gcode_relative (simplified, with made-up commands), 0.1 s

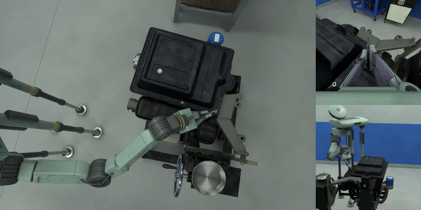R 497 777 993, 22 80 -57, 97 -25 1, 4. Camera 476 552 1885, -14 9 -99, 56 83 0

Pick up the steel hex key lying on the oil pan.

G91 G1 X-0.2 Y-0.2 Z-1.1 A0.0 B0.2 C-0.1 S0.0
